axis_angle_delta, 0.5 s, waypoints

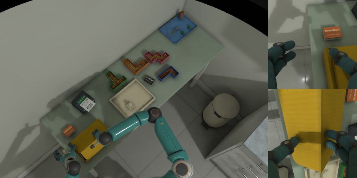R 501 -46 169, 28 1 -96, 96 0 28, 51, tips 0 -34 146, 12 34 147, -12 34 147. L 607 155 150, 69 -5 -72, -13 -99 -5, 64, tips 0 41 145, 12 -40 146, -12 -40 146. Base. Camera 162 94 1714, 26 -31 -91, -68 -73 5

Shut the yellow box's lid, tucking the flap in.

right position: -0.4 0.0 -1.0; rotation: 0.01 -1.00 0.00 8.2; gripper: 5.2; thumb: 0.0 0.0 0.0; index: 0.0 0.1 0.0; middle: 0.0 0.0 -0.1
left position: 5.1 -10.1 -3.7; rotation: 0.02 1.00 0.08 15.0; gripper: 6.5; thumb: 0.0 0.1 0.0; index: 0.0 0.0 0.0; middle: 0.0 0.0 0.0
base: 0.0 0.0 0.0
